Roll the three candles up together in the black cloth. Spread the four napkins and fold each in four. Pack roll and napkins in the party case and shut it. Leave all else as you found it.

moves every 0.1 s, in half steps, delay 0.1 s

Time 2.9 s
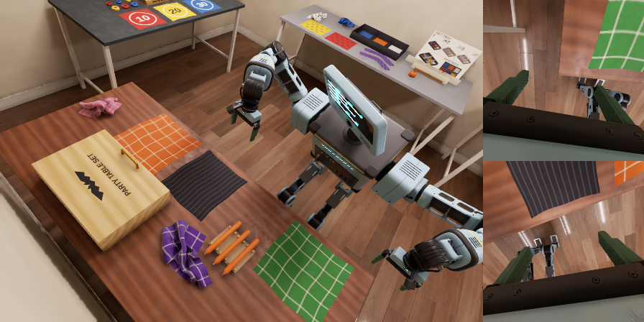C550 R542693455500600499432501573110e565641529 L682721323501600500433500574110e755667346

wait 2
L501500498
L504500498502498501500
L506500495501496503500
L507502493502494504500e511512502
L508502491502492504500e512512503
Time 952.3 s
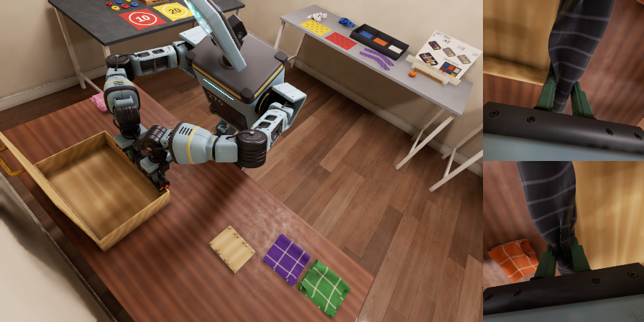C550 R436715423500600500435500424023e408667495 L463716400500600500564500577025e537644388

B501497500
hold
hold
B501499500
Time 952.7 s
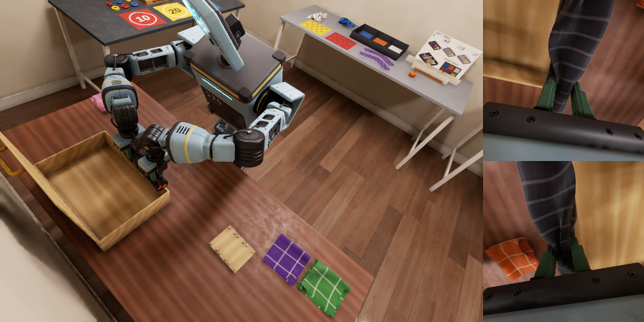C550 R435715423500600500435500424023e408667496 L462716400500600500564500577025e536644388

B502497500
B502495500
B502494500
B503493500
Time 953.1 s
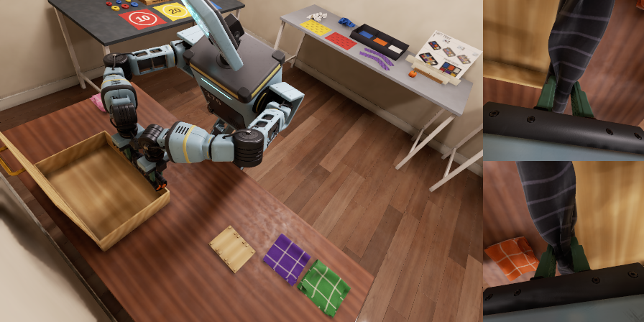C550 R433715423500600500435500424023e406667496 L461716400500600500564500577025e535644388

B503493500
B504492500
B504491500
B504491500
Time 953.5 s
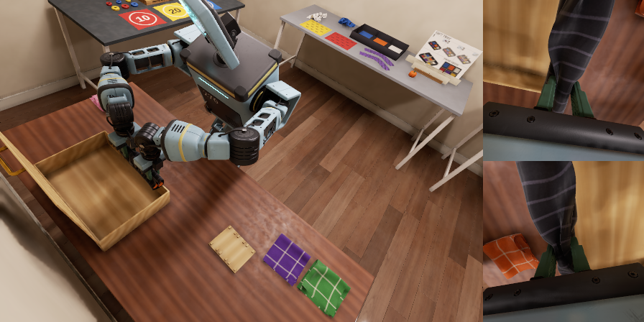C550 R430715424500600500435500424023e403667497 L457716401500600500564500577025e532644389

B504491500
B504491500
B504491501
B504491501
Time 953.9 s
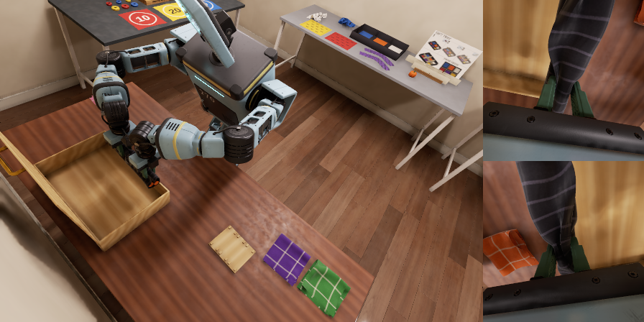C550 R426715426500600500435500424023e399667498 L453716403500600500564500577025e528644390

B504492500
B503493499
B503495500
B502496500
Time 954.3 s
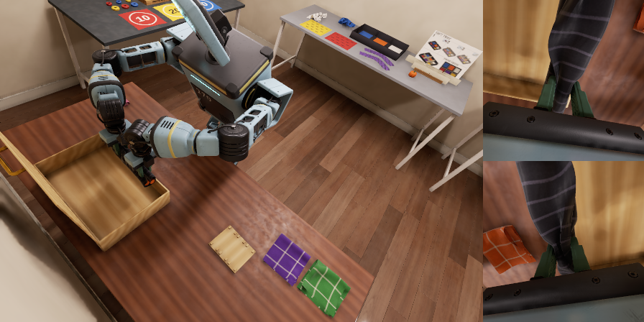C550 R422715427500600500435500424023e394667499 L449716404500600500564500577025e523644392

B501497500
hold
hold
B501498500
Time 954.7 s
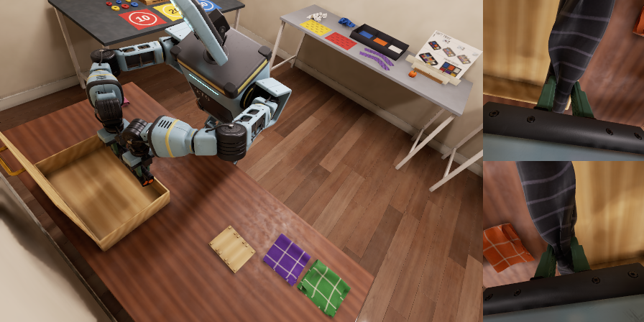C550 R421715427500600500435500424023e394667499 L448716404500600500564500577025e523644392

B502496500
B503495500
B503493500
B503492500
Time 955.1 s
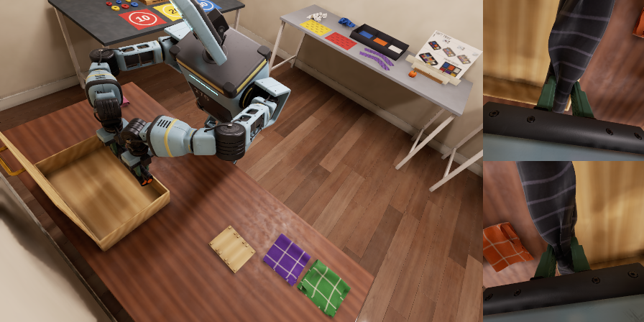C550 R419715427500600500435500424023e392667500 L447716404500600500564500577025e521644392

B504491500
B504491500
B504491500
B504492500
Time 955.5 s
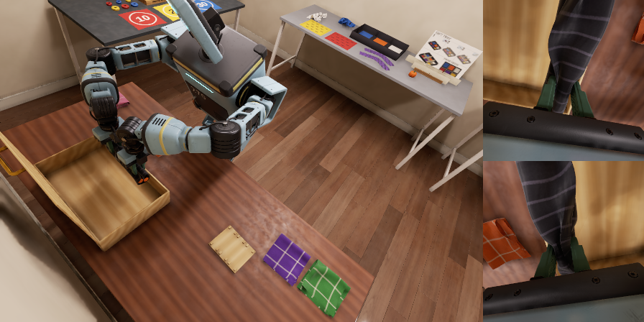C550 R416715429500600500435500424023e388667501 L443716406500600500564500577025e517644393

B504493500
B503494500
B502495500
B501497500
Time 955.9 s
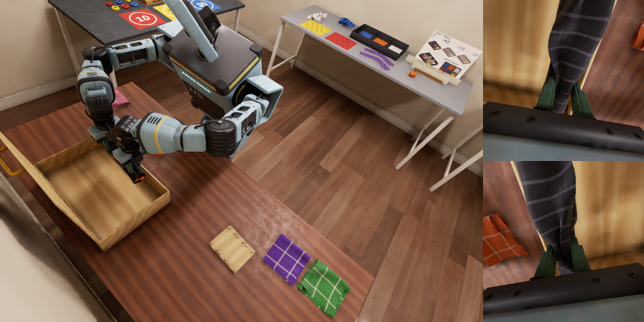C550 R412715429500600500435500424023e385667502 L439716406500600500564500577025e514644394

hold
hold
hold
R500500500 L500500500
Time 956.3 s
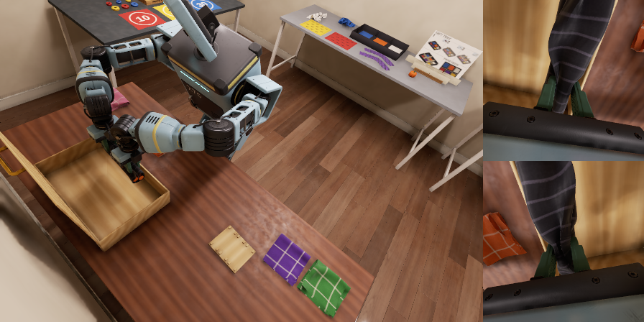C550 R411715430500600500435500424023e384667502 L439716407500600500564500577025e513644394

hold
hold
hold
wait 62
R500502500498500499500 L500500500
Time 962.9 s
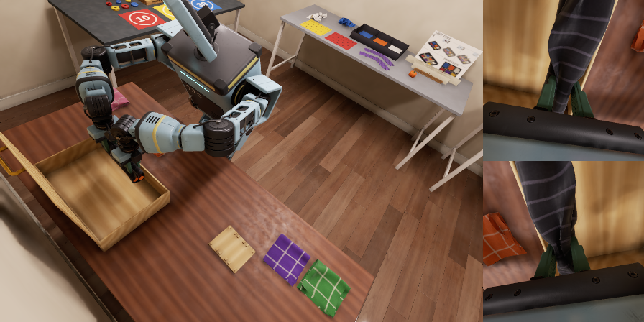C550 R411715430500600500435500424023e384667502 L439716407500600500564500577025e513644394

R500506500 L500502500498500499500
R500510500498500496500 L500504500496500495500
R500514500496500495500 L500504500495500494500
R502518501495500494500 L499506502495500494500
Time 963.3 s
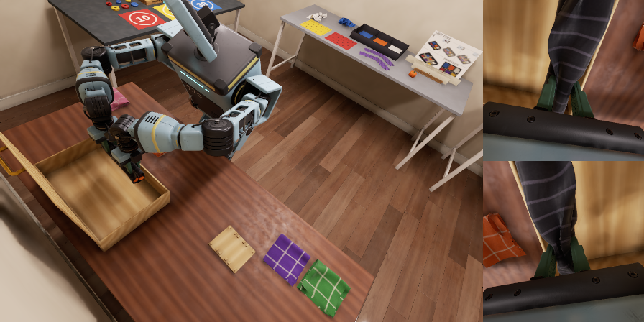C550 R411717430503600498435500424023e383668503 L439717407503600498564500576024e511644395

R502520501493500493500 L500506500493500493500
R500520500493500493500 L500510500493500493500
R500522500493500493500 L499510502495498494500
R502524501495500494500 L500514500496498495500
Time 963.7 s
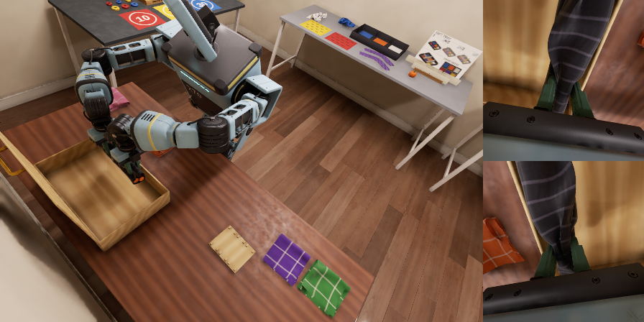C550 R411721430507600494436500424023e382671506 L438719407507600493565500576024e509644397

R502522501 L500516500496500495500
R500522500499500497500 L500518500
R500522500499500497500 L500518500498500499500
R500522500 L500520500
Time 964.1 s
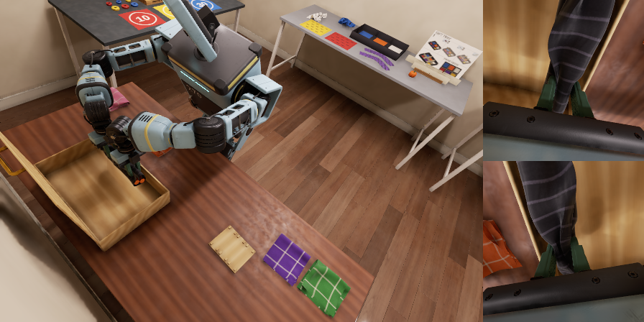C550 R412726430510599492436500423023e382675508 L438723407510599491565500576024e506646398

R500522500498502499500 L500520500498500499500
R500522500 L498520499
R500522500498500499500 L500518500498498499500
R500518500 L500516500498498499500
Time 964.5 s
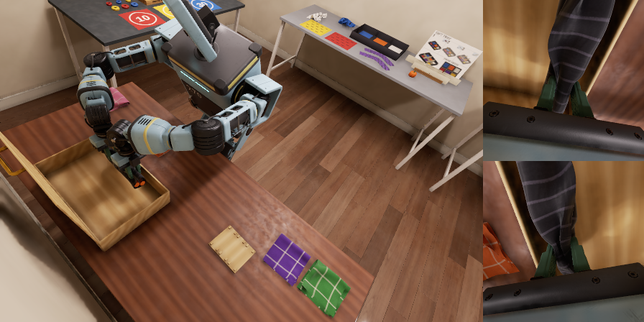C550 R412731430511599491435500424023e382678508 L438727407511599491565500576024e505648398

R502516501 L500514500498500499500e492502504
R502510501 L500510500e495498504
R500506500499500497500 L500504500
R500502500
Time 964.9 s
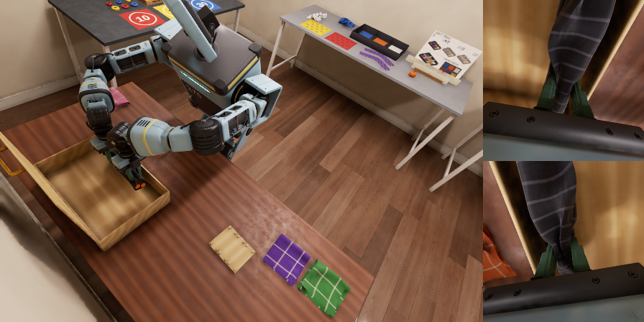C550 R412734429511599490435500424023e382680509 L438730407512599490565500576024e504649399

hold
hold
R499500502502500501500 L500502500
R499502502503500502500 L498506499502498501500
R500506500504500505500 L498510499502498504500
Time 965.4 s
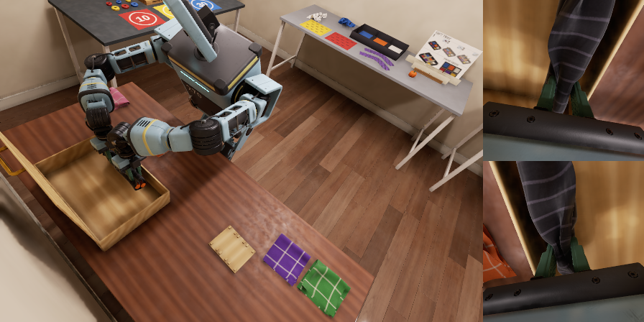C550 R412734430512599490435500424023e382680509 L438730407512599490565500576024e503650399

R500508500504500505500 L501514498504500505500
R499508502505500506500 L501518498504500508500
R499508502506500509500 L500522500506500509500
R499510502508500510500 L500524500506500509500
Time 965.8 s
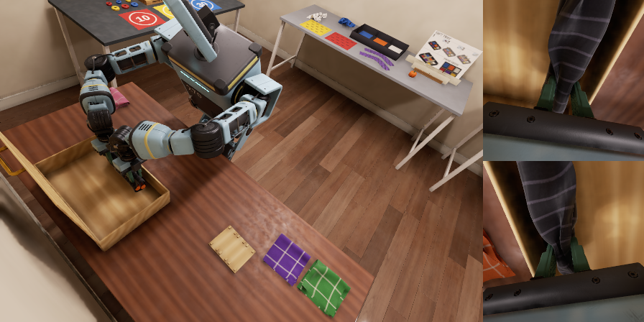C550 R411736430508599493435500424023e383680507 L438733407508599493565500576024e505652397

R499510502509500508500 L500522500507498507500
R497508501507500507500 L498518499505498506500
R497506501505500506500 L499516497504500505500
R499506502 L501510498504500505500
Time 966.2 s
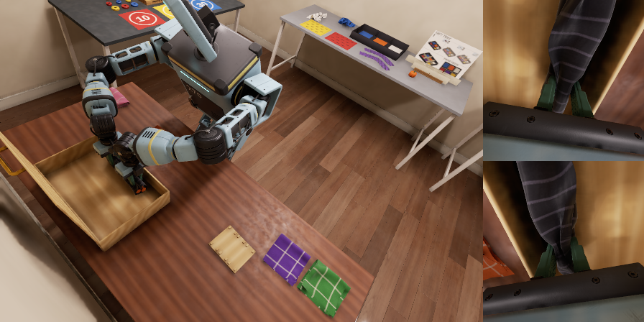C550 R411738430501600499435500424023e385679503 L438739407502600498565500576024e508656395

R499504502502500504500e501492496 L501508498
hold
hold
hold
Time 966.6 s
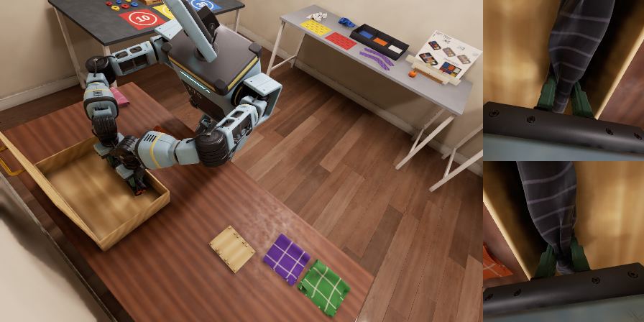C550 R411739430499600500435500424023e385679503 L438740407500600500565500576024e509657394

hold
hold
hold
R500502500 L500500500
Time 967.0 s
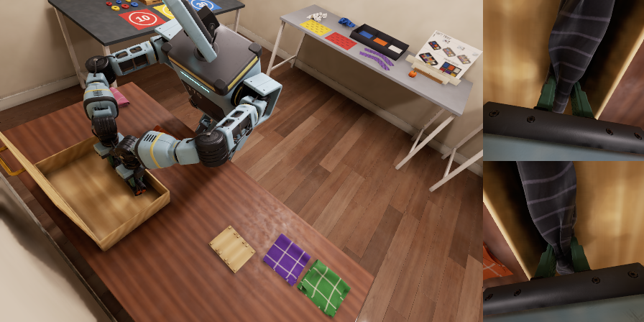C550 R411739430499600500435499424023e385679503 L438740407500600500565500576024e509657394

R500504500 L500502500
R501504503 L501504498
R501506503 L500504500
R499506502501500498500 L500506500499498502500
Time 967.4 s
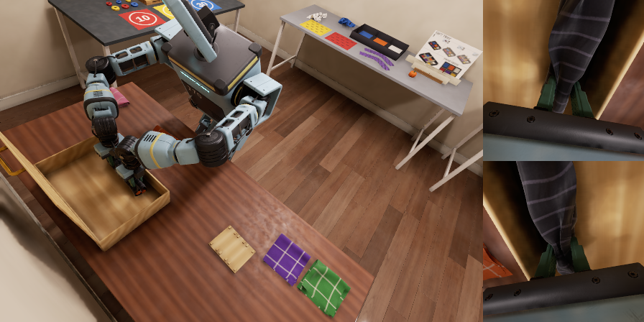C550 R411740430499600500435499424023e386679503 L438741407501600500565500576024e509658395

R500508500 L501506498
R500508500 L501506498
R501508503 L501506498
R500500500 L500500500
